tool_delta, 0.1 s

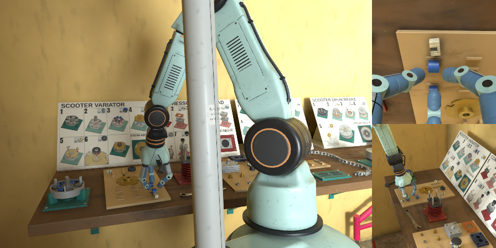R -104 366 818, -8 97 23, -98 -12 17, 26, tips 0 -21 146, 18 10 147, -18 11 146. Base. Camera 411, 0 20 98, 100 -1 0

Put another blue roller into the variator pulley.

R502499510500500501501t500500501i500500500m500500500
